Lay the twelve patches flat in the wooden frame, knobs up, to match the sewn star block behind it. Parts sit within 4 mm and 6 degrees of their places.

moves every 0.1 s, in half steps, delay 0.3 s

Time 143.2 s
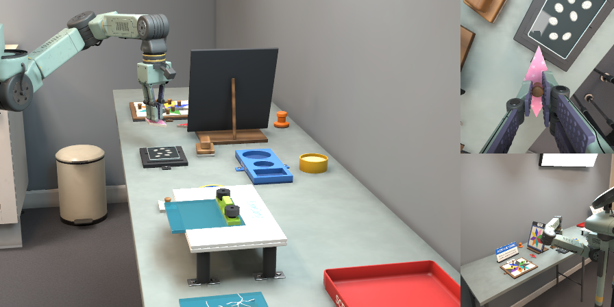C517 R445623733500600499427500432012e386572797

R497500608502482501500
R500500610500482500500
R502500611500482500500
R505500609502480501500
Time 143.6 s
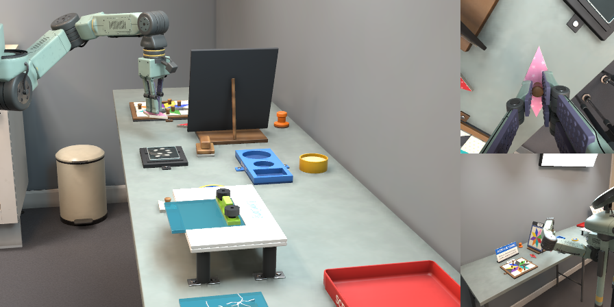C517 R443623756500600500437499422012e371575806

R511500608503480499500
R514500607503482499500
R515500605501482498500
R519500606501482498500
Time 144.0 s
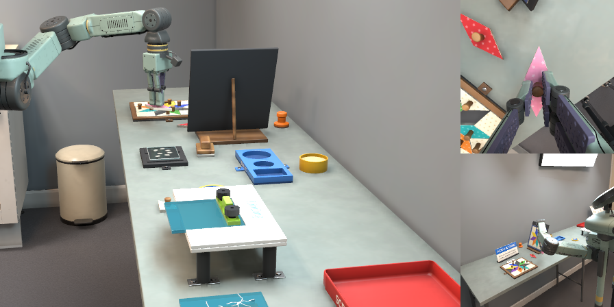C517 R444623779499600499449499414012e361578810

R523500604502482501500
R529502602502482501500
R530506603503480499500
R533514600501482498500
